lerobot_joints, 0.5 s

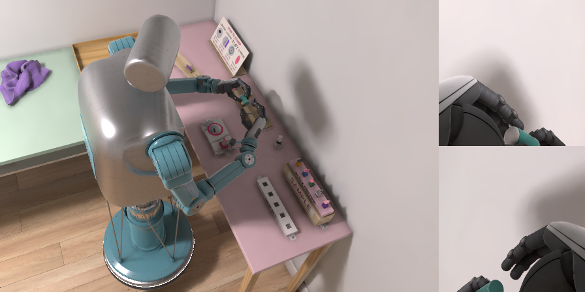R joints 13 -2 -19 83 121 -38 -48, 477 54 1018, 6 100 2, 86 -6 50, 35, tips 15 22 124, 24 72 125, 7 72 125. L joints 12 21 -13 85 141 -47 -46, 480 113 1020, 6 -100 3, -87 -7 -49, 15, tips 15 -32 124, 22 -62 125, 4 -61 125. Torso joints 367. Base. Camera -157 -846 2213, 30 51 -80, 91 -40 9
{"right_j1.pos": 12.7, "right_j2.pos": -1.7, "right_j3.pos": -18.6, "right_j4.pos": 83.1, "right_j5.pos": 120.5, "right_j6.pos": -38.1, "right_j7.pos": -47.6, "right_grip.pos": 36, "right_thumb_x.pos": 15.2, "right_thumb_y.pos": 22.0, "right_thumb_z.pos": 124.0, "right_index_x.pos": 23.7, "right_index_y.pos": 71.9, "right_index_z.pos": 125.4, "right_middle_x.pos": 6.6, "right_middle_y.pos": 71.5, "right_middle_z.pos": 125.5, "left_j1.pos": 11.7, "left_j2.pos": 20.8, "left_j3.pos": -13.2, "left_j4.pos": 85.2, "left_j5.pos": 140.6, "left_j6.pos": -47.0, "left_j7.pos": -45.7, "left_grip.pos": 15, "left_thumb_x.pos": 15.3, "left_thumb_y.pos": -31.6, "left_thumb_z.pos": 124.0, "left_index_x.pos": 21.6, "left_index_y.pos": -61.9, "left_index_z.pos": 124.9, "left_middle_x.pos": 3.8, "left_middle_y.pos": -60.7, "left_middle_z.pos": 125.3, "t1.pos": 366.6, "forward.pos": 0.0, "left.pos": 0.0, "turn_left.pos": 0.0}

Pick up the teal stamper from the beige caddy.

{"right_j1.pos": 15.6, "right_j2.pos": -1.9, "right_j3.pos": -24.0, "right_j4.pos": 80.8, "right_j5.pos": 124.2, "right_j6.pos": -33.6, "right_j7.pos": -51.0, "right_grip.pos": 26, "right_thumb_x.pos": 15.2, "right_thumb_y.pos": 26.0, "right_thumb_z.pos": 124.0, "right_index_x.pos": 23.7, "right_index_y.pos": 65.4, "right_index_z.pos": 125.4, "right_middle_x.pos": 6.6, "right_middle_y.pos": 64.5, "right_middle_z.pos": 125.5, "left_j1.pos": 11.6, "left_j2.pos": 20.9, "left_j3.pos": -13.2, "left_j4.pos": 85.4, "left_j5.pos": 140.6, "left_j6.pos": -46.9, "left_j7.pos": -45.6, "left_grip.pos": 1, "left_thumb_x.pos": 16.4, "left_thumb_y.pos": -44.0, "left_thumb_z.pos": 120.1, "left_index_x.pos": 21.0, "left_index_y.pos": -53.8, "left_index_z.pos": 122.2, "left_middle_x.pos": 4.1, "left_middle_y.pos": -56.4, "left_middle_z.pos": 123.8, "t1.pos": 365.9, "forward.pos": -0.2, "left.pos": 0.0, "turn_left.pos": 0.0}
